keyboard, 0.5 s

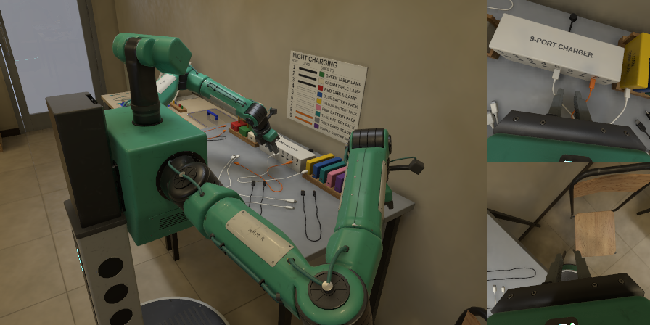R 323 507 689, 25 97 0, -2 0 -100, 25. L 132 635 1381, 40 87 30, 61 -1 -79, 22. Base. Camera 723, 0 45 89, 100 -1 0

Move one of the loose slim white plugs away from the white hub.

L> a114 f3 w72 q10 z3
